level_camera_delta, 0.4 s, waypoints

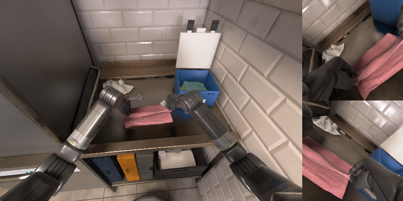R 102 553 470, -9 99 7, -18 -9 98, 0, tips 15 50 120, 24 55 126, 3 53 125, -13 48 122, -28 50 110. L -124 553 446, 5 99 -9, 0 -9 -100, 0, tips 16 -37 125, 22 -53 126, 3 -49 125, -13 -47 121, -28 -49 109. Base. Head -6 46. Camera 1476, 0 72 70, 100 0 0

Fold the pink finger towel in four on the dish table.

R500502496501500500500t504523486i496481491m502490495r500501500l500501500 L500502497t504461479i496524488m502510495r500499500l500499500 E505500
